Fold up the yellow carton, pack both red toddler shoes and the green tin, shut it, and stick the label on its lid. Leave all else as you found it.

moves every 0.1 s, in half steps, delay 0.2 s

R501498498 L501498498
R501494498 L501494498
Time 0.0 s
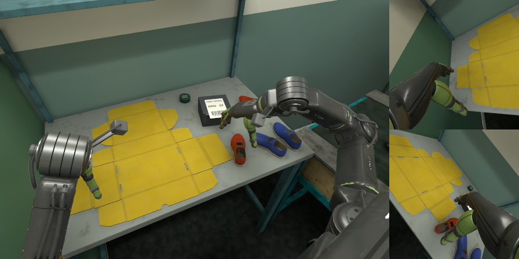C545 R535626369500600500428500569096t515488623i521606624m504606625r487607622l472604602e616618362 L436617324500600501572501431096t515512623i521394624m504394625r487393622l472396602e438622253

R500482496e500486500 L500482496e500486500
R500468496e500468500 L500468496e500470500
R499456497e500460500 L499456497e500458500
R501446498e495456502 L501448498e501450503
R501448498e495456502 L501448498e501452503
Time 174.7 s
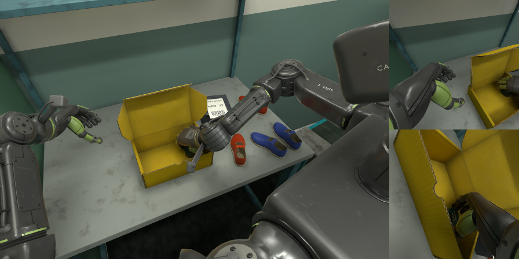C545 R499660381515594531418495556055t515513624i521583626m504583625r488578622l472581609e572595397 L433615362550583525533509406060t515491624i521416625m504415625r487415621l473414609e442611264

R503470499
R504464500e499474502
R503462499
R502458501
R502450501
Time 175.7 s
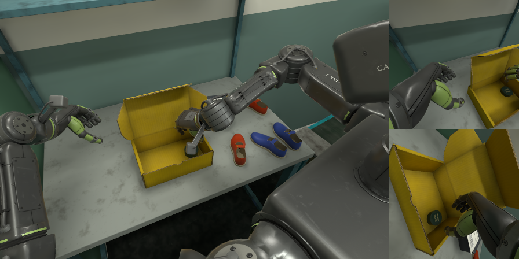C545 R499639381515594531418495557055t515512624i521581626m504582625r487582622l472584609e573584398 L433615362550583525533509406060t515491624i521416625m504415625r487415621l473414609e442611264

hold
hold
R534498490496488505500t500494500i500506500m500506500r500506500l500505500e534498513
R568496479490476509500t500491500i500509500m500509500r500509500l500509499e577498528
R580496482487474510500e601504533 Le498496499
R580498486487472510500e608512525
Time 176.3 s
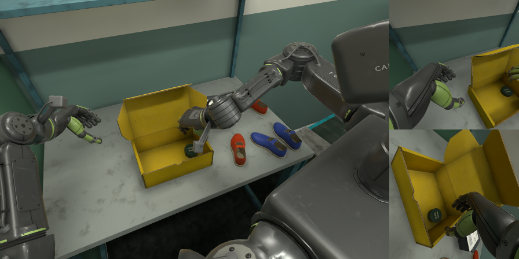C545 R504638380511595529414494552060t515509624i521584626m504585625r487585622l472587609e577583400 L432615362550583525533509406060t515491624i521416625m504415625r487415621l473414609e442611264

R581498495486472509500e629510520
R583502502485472511500e647512508
R583502508485472511500
R583502513486472509500
R584500515487472510500
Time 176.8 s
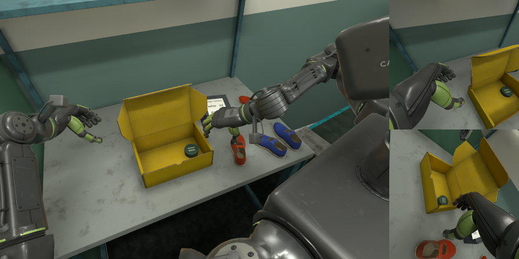C545 R525639377495598518405490528072t515503624i521590626m504591625r487590622l472593608e610585405 L433615362550583525533509406060t515491624i521416625m504415625r487415621l473414609e442610263

R578506515487474510500
R556524511490480509500
R529540507493490506500
R512530502497496501500
hold
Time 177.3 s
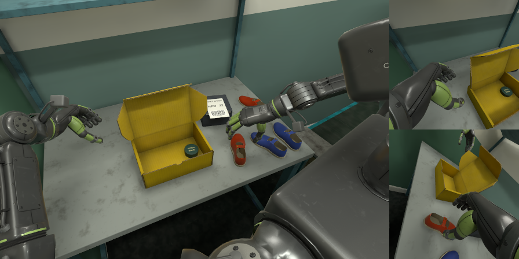C545 R544643380483598505402483508072t515503624i521590626m504591625r487591622l472593608e647587394 L433614362550583525533509406060t515491624i521416625m504415625r487415621l473414609e442610263

hold
hold
R504520500500502500500t500506500i500496500m500495500r500496500l500495501
R507544503499506502500
R506552502i500496500m500495500r500496500l500495501
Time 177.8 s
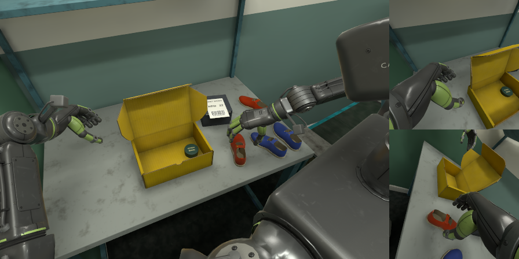C545 R544646380483598505402483507072t515503624i521590626m504591625r487590622l472593608e649588393 L433615362550583525533509406060t515491624i521416625m504415625r487415621l473414609e442610263

R503544499t500503500m500499500r500497500
R501526498t500512500i499494500m500497500
R501506498t500505500i500498500m500498500
Rt499498500m500499500
Ri500502500
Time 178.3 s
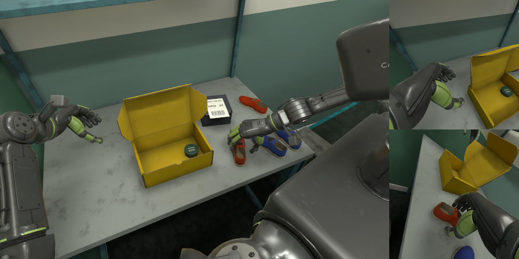C545 R545657380483598505402483509055t516514624i521583626m504585625r488585622l472587609e648593393 L433615362550583525533509406060t515491624i521416625m504415625r487415621l473414609e442610263

hold
Rt500498500
R500498500
hold
R500498500
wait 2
Rt500506500i500495500m500494500r500494500l500495500
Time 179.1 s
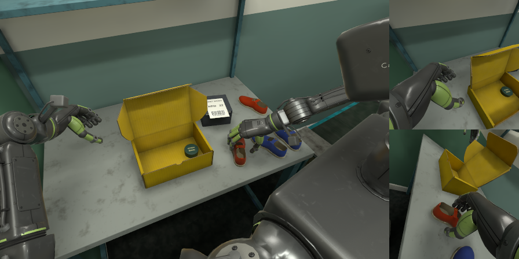C545 R545657381483598505402482509060t515509624i521584626m504584625r488585622l472587609e648593393 L433615362550583525533509406060t515491624i521416625m504415625r487415621l473414609e442610263

Rt500512500i500489500m500488500r500488500l500489500
Rt500512500i500488500m500488500r500488500l500489500
Rt500511500i500488500m500498500r500488500l500490500
Rt500510500i500489500m500503500r500494499l500490500
Rt500502499i500497499m500497499r500495499l500495500
Rt501513497i500493498m500493499r500497499
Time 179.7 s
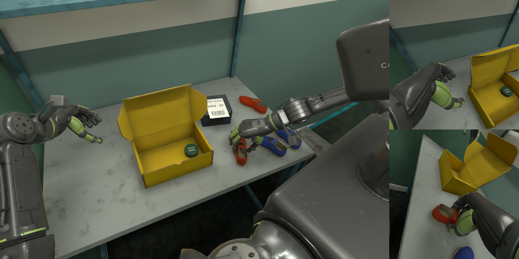C545 R545657381483598505402482509038t515521625i521572626m504575626r487571622l472573610e648593393 L433615362550583525533509406060t515491624i521416625m504415625r487415621l473414609e442610263

Rt502524493i500488496m501489498r500497499
Rt503528491i499486496r500497499
Rt502528491i499484496m500491498l500499500
Ri499484496m500491498l500497500
Ri500483496r501497499
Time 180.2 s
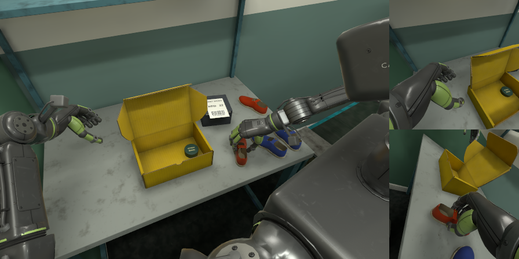C545 R545657381483598505402482509032t516524624i521570625m504572625r487569621l472569610e648593393 L433615362550583525533509406060t515491624i521416625m504415625r487415621l473414609e442610263

R503496499
R503484499
R501468498
R501448498
R501434498
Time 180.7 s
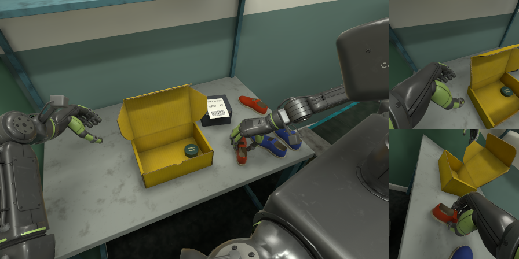C545 R545655381483598505402483509029t516526623i521568625m504570625r488568621l472566610e648593393 L433615362550583525533509406060t515491624i521416625m504415625r487415621l473414609e442610263

R501428498e504466500
R503434499501500498500
R503458499
hold
hold
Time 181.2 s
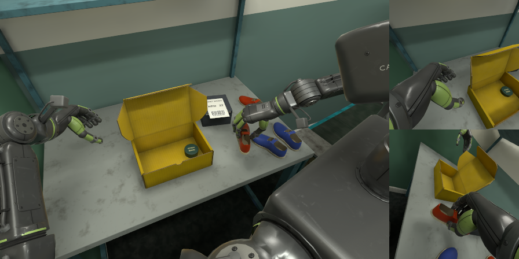C545 R545638381483598505402483509028t516526623i521568625m504570625r488568621l472566610e650586392 L433615362550583525533509406060t515491624i521416625m504415625r487415621l473414609e442611264

hold
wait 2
R474476511502502501500
R446460518502506501500
R423466498502512501500
R413482471501518503500t501524492m500492497r500499500
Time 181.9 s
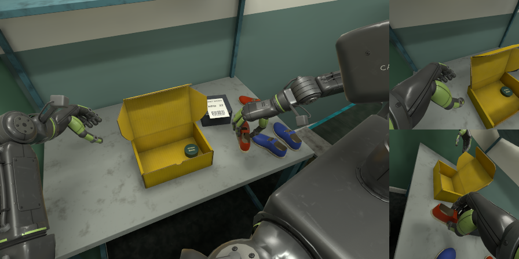C545 R543637382483598505402483510028t516526623i521568625m504570625r488568621l472566610e648585393 L433615362550583525533509406060t515491624i521416625m504415625r487415621l473414609e442611264

R413492458501520503500
R419496456501520503500e367502528
R424498464503524503500
R428496476503528503500
R427496489502534505500
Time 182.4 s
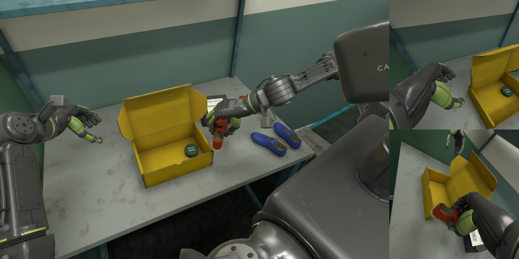C545 R520632376483598509405482525028t515526623i521568625m504570625r488568621l472566610e618584404 L433615362550583525533509406060t515491624i521416625m504415625r487415621l473414609e442611264

R428498498502536505500
R431498501505536504500
R435498501505536504500
R437496501502536505500e411498470
R437496503502536505500
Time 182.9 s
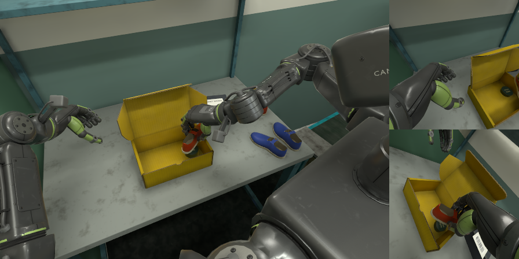C545 R499632374484597517418477553028t515526623i521568625m504570625r488568621l472566610e586586403 L433615362550583525533509406060t515491624i521416625m504415625r487415621l473414609e441611264

R438498506505534504500
R438500506503534503500
R438498506503534503500
R443502504503532503500
R461520502503522503500
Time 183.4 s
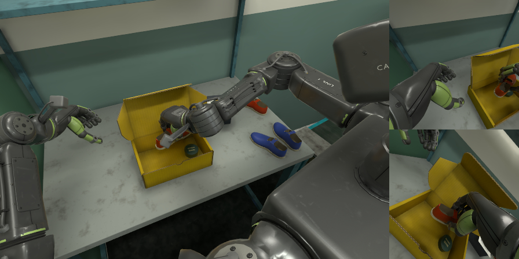C545 R481632376488596524441473576028t515526623i521568625m504570625r488568621l472566610e562587392 L433615362550583525533509406060t515491624i521416625m504415625r487415621l473414609e442611263

R480540501503512503500
R496554500501504503500e491552486
R500560500e500568489
R503562499e504568489
R503556499e502554488
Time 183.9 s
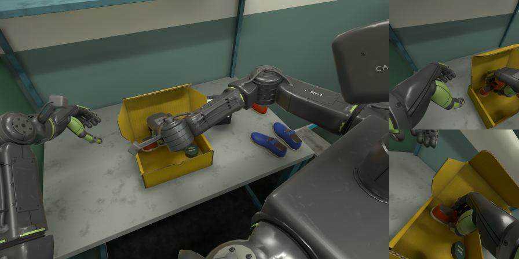C545 R472640377491596528456471585028t515526623i521568625m504570625r488568621l472566610e551594383 L433615362550583525533509406060t515491624i521416625m504415625r487415621l473414609e442610263

R503542499e504540491
R503530499e504536491
R504514501e503526493
R504504500e501510496
hold
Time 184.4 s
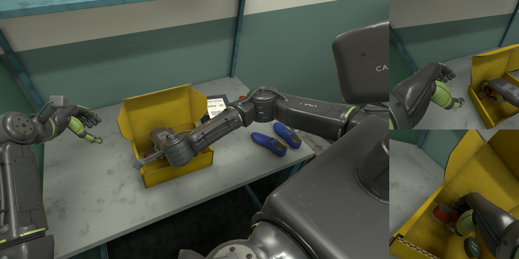C545 R472655377491596528456471585028t515526623i521568625m504570625r488568621l472566610e553608381 L433615362550583525533509406060t515491624i521416625m504415625r487415621l473414609e442611263

hold
hold
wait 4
Rt500512497i499492498m500495498r500499500
Rt500501500i500499500m500499500r500499500
Rt500498500i500502500m500502500r500502500l500502500
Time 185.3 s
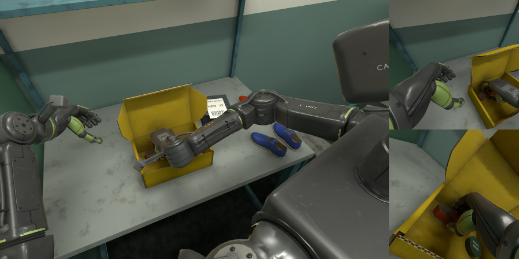C545 R472656377491596528456471585028t515526623i521568625m504570625r488568621l472566610e553610381 L433615362550583525533509406060t515491624i521416625m504415625r487415621l473414609e442610263

Rt500497500i500505500m500505500r500505500l500505500
Rt500494500i500508500m500508500r500508500l500512500
Rm500505500r500507500l500511500
Ri500503500m500502500
hold
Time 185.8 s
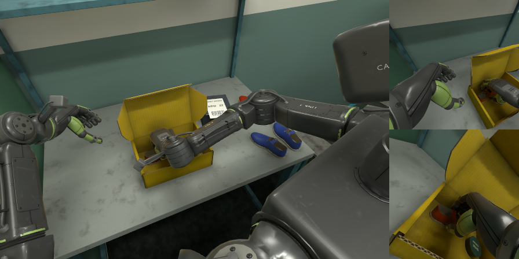C545 R472655377491596528456471585041t515520624i521575626m504576625r488574621l472575610e553610381 L433615362550583525533509406060t515491624i521416625m504415625r487415621l473414609e442610263

R504490500
R504476500
R503464499
R503456499
R503444499
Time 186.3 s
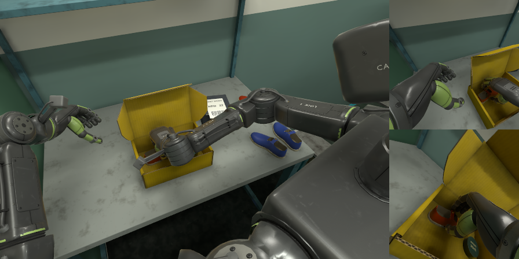C545 R472652377491596528456471585045t515517624i521576626m504577625r488576621l472579610e553609381 L433615362550583525533509406060t515491624i521416625m504415625r487415621l473414609e442610263

R504432501
R504444500e492468503
R503472499
hold
hold
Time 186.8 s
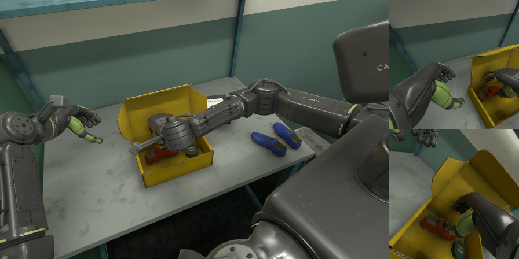C545 R472638377491596528456471585045t515517624i521576626m504577625r488576621l472579610e553602383 L433615362550583525533509406060t515491624i521416625m504415625r487415621l473414609e442610263

hold
Re496492499
Re495470502
Re494454504
Re495456502
hold
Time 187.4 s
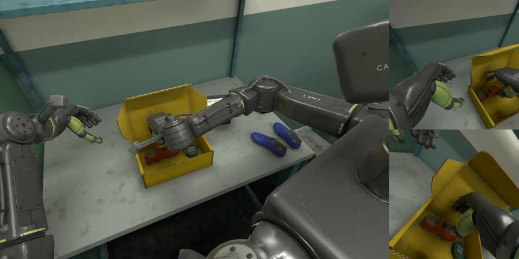C545 R472638377491596528456471585045t515517624i521576626m504577625r488576621l472579610e552598383 L433615362550583525533509406060t515491624i521416625m504415625r487415621l473414609e442610263

hold
hold
hold
R549498502493504497500t500489500i500511500m500511500r500511500l500510500
R594498502484506496500t500486500i500514500m500514500r500514500l500513499e555498547
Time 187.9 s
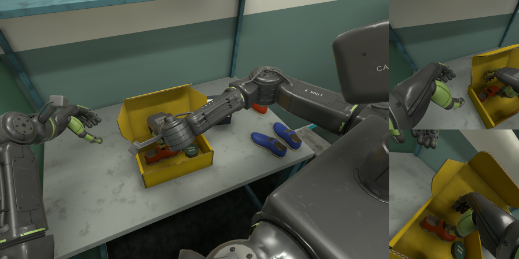C545 R472638377490596528456471585045t515517624i521576626m504577625r488576621l472579610e552593383 L433615362550583525533509406060t515491624i521416625m504415625r487415621l473414609e442611264

R611496502482506495500
R611496502481504495500t500494500
R609498501481504495500e575498544
R609500501481506493500e576462542
R611498502481506493500e580452537
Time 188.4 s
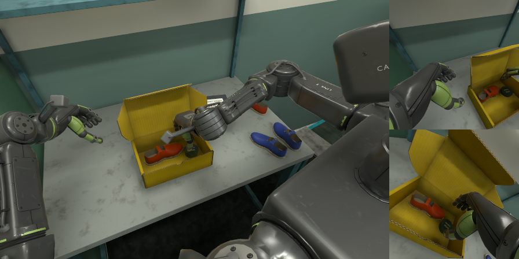C545 R496638376494599514459485590072t515503624i521590626m504590625r488590621l472591609e566593394 L433615362550583525533509406060t515491624i521416625m504415625r487415621l473414609e442611264

R611498502481506493500e587454531 Le500500500
R605498506481508493500e587470525
R595500515483512494500e587488519
R581498535488520498500
R567498554493526497500
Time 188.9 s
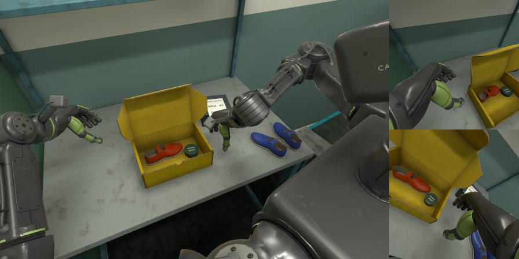C545 R524638377500600498464502593072t515503624i521590626m504590625r488590621l472591609e588584403 L433615362550583525533509406060t515491624i521416625m504415625r487415621l473414609e442610263

R554498570495532496500
R547500578497536497500
R542500580499538497500e554496499
R541500582501538498500
R541498582501536498500
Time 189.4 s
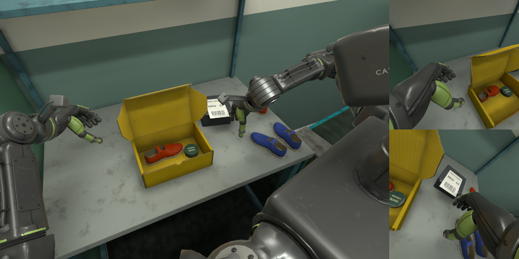C545 R541638393500600492492508599072t515503624i521590626m504590625r488590621l472591609e610585405 L433615362550583525533509406060t515491624i521416625m504415625r487415621l473414609e441611264

R542500580500536500500
R542500580500538500500
R540498580501538498500e519494496
R542498580501536498500
R540498580501536498500
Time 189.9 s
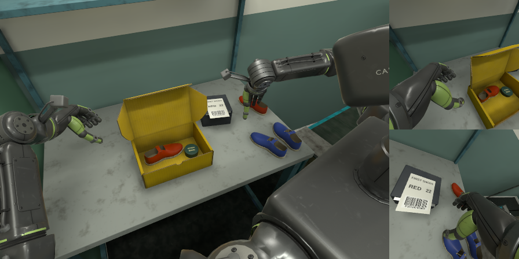C545 R552639416498600491528509596072t515503624i521590626m504590625r488590621l472591609e621585404 L433615362550583525533509406060t515491624i521416625m504415625r487415621l473414609e441611264

R542500580499538497500
R542500580499538497500
R542500580501536498500
R537504576501534498500
R530522556500526500500
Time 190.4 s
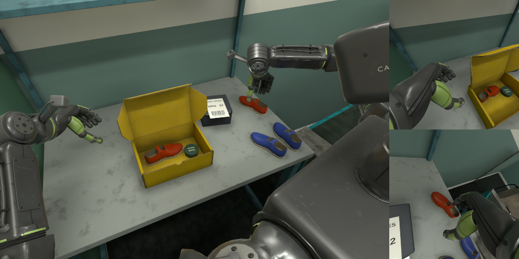C545 R564639438497600491559509580072t515503624i521590626m504590625r488590621l472591609e623585403 L433615362550583525533509406060t515491624i521416625m504415625r487415621l473414609e442611263

R517538532502516501500e490508503
R509530514502508501500e493504502
Re496504500
hold
hold
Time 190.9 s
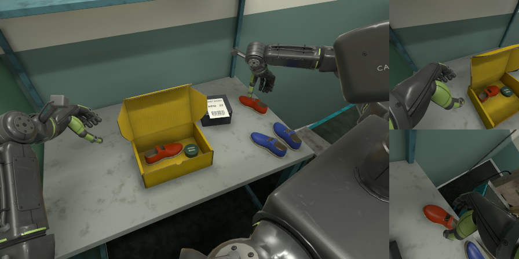C545 R569646449496600491573509568072t515503624i521590626m504590625r488590621l472591609e621587404 L433615362550583525533509406060t515491624i521416625m504415625r487415621l473414609e442611263

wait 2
R500498500
hold
R499498497
hold
R501498498
hold
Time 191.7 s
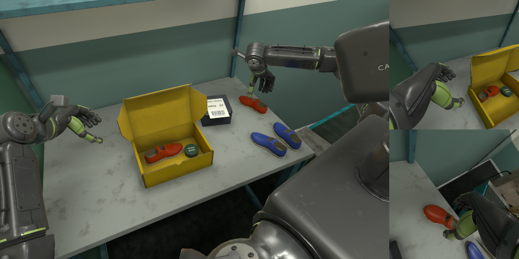C545 R569646449496600491572509568072t515503624i521590626m504590625r488590621l472591609e621587404 L433615362550583525533509406060t515491624i521416625m504415625r487415621l473414609e442610263

R501510498t500506500i500496500m500495500r500495500l500496501
R499530497
R499542497i500496500m500495500l500497500
R501544498t500504500i500499500m500499500
R501532498t501512500i500495500m500497500
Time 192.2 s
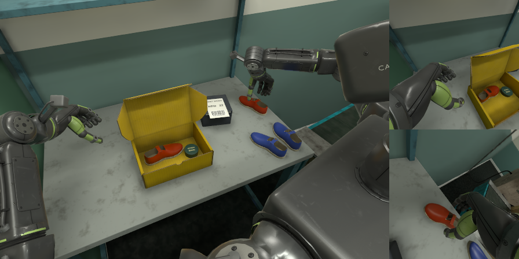C545 R568650449496600491572509568064t515508624i521587626m504586625r488586621l473585610e621589404 L433615362550583525533509406060t515491624i521416625m504415625r487415621l473414609e442610263

R501514498t500504500i500498500m500499500
Rt500498500
hold
hold
Rt500512500i500488500m500488500r500488500l499496498
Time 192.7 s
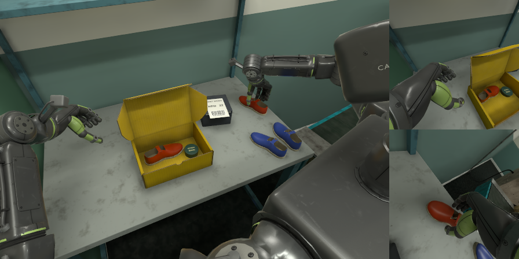C545 R568656449496600491572509568057t515512624i521584626m504584625r488585621l473583611e620592404 L433615362550583525533509406060t515491624i521416625m504415625r487415621l473414609e442610263

Rt500512500
Rt500511500i500488500m500488500r500488500l499495498
Rt500510500i500489500r500488500l500492499
Rt500508500i500494500m500502500l500488500
Rt500497500i500494500r500496500l500492500
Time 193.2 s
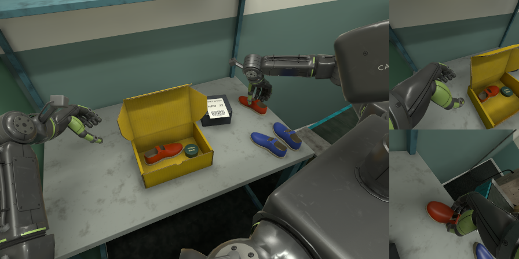C545 R568656449496600491572509568035t515522624i521571626m504572626r488573621l472578609e620592404 L433615362550583525533509406060t515491624i521416625m504415625r487415621l473414609e442610263

Rt500505498i500495498m500497499r500497500l500494500
hold
Rt501508498i500495498m500493499r500496500l500496500
Rr500499500
hold
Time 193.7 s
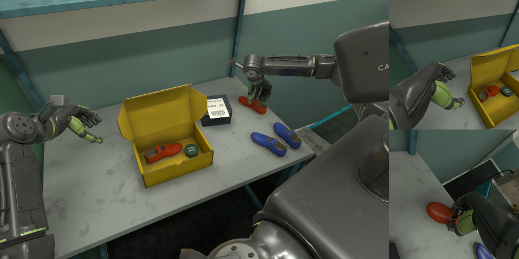C545 R568656449496600492572509568029t515524624i521566625m504570625r488565621l472567609e620592404 L433615362550583525533509406060t515491624i521416625m504415625r487415621l473414609e442610263

Rr500499500
R503492499t500506499
R503478499
R502458501t500506499
R500442500t500505499i500498500m500498500l500501500
R501434498t500505499i500498500m500498500l500502500e501468503
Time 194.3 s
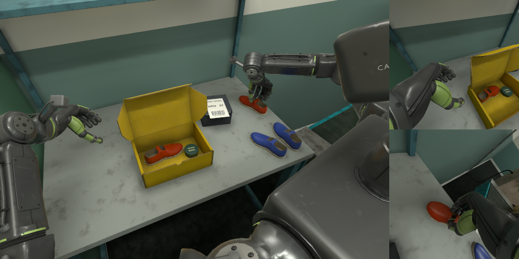C545 R569653449496600491572509568021t515529623i521562624m504567625r488564622l472565609e620591404 L433615362550583525533509406060t515491624i521416625m504415625r487415621l473414609e442610263

R501434496t500505499i500497500m500498500
R501450498t500497501i500503501m500501500r500501500
R501476498t500506499i500498500m500498500
Rt500499501i500501500m501500500
Rt501509498i499495499m501497500
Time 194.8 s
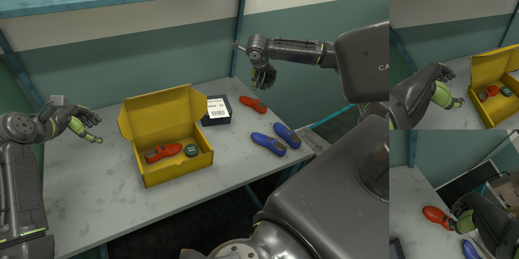C545 R568638449496600491572509568016t515533623i521561625m504566625r488564622l472566609e621584404 L433615362550583525533509406060t515491624i521416625m504415625r487415621l473414609e442610263

Rt500496502i500502501m500501501
Rt499490502i500508501m500504501r500505500l500504500
Rt499476502i500521501m500516500r500515500l500513500
Rt500474501i500524500m500517500r500521500l499521500
Rt500481500i500518500m500517500l500517500
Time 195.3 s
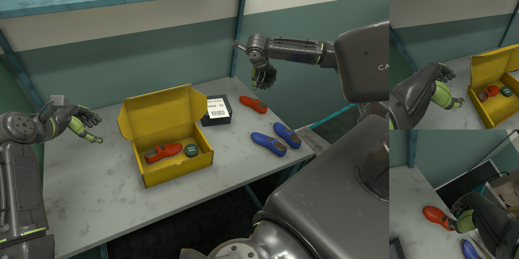C545 R568638449496600491572509568021t515530624i521565625m504567625r488567622l472569609e621584404 L433615362550583525533509406060t515491624i521416625m504415625r487415621l473414609e442610263

hold
Rr500503500l501503500
Rm500501500
hold
hold
